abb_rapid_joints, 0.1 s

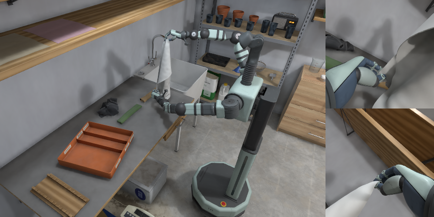R joints 150 17 42 78 14 4 -30, 675 -56 1407, 68 25 -69, 65 24 72, 0, tips 14 39 102, 19 46 104, 5 42 105, -10 40 102. L joints 76 17 61 56 -26 12 3, 714 -4 984, 35 -92 -15, -93 -36 1, 0, tips 14 -38 102, 18 -48 105, 2 -40 105, -10 -38 102. Torso joints 788. Base. Camera -105 1323 2039, 39 -68 -62, -86 -52 3
T_ROB_R: MoveAbsJ [149.5,16.5,42.0,78.2,14.2,3.7,-30.1], vmax, fine, tool0;
T_ROB_R: g_MoveTo 0.0;
T_ROB_R: Set_thumb [14.0,38.9,101.9];
T_ROB_R: Set_index [19.0,45.6,104.2];
T_ROB_R: Set_middle [4.6,42.0,105.3];
T_ROB_R: Set_ring [-10.5,39.6,101.8];
T_ROB_L: MoveAbsJ [76.1,16.7,61.0,56.4,-26.3,12.3,2.9], vmax, fine, tool0;
T_ROB_L: g_MoveTo 0.0;
T_ROB_L: Set_thumb [13.6,-37.8,102.4];
T_ROB_L: Set_index [17.7,-48.5,105.3];
T_ROB_L: Set_middle [2.0,-39.7,105.0];
T_ROB_L: Set_ring [-10.3,-38.1,101.8];
Set_torso [787.7];
Set_base [0.0,0.0,0.0];

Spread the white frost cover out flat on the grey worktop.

T_ROB_R: MoveAbsJ [149.6,16.8,41.9,78.6,14.1,3.8,-30.2], vmax, fine, tool0;
T_ROB_R: Set_thumb [17.5,65.9,84.1];
T_ROB_R: Set_index [16.4,30.2,95.8];
T_ROB_R: Set_middle [4.1,30.4,98.7];
T_ROB_R: Set_ring [-10.5,40.4,101.7];
T_ROB_L: MoveAbsJ [76.5,17.1,60.7,56.9,-26.1,12.2,2.7], vmax, fine, tool0;
T_ROB_L: Set_thumb [17.8,-66.6,84.3];
T_ROB_L: Set_index [16.3,-27.6,95.2];
T_ROB_L: Set_middle [4.9,-28.9,99.5];
T_ROB_L: Set_ring [-10.2,-37.8,101.7];
Set_base [-0.2,0.2,0.0];
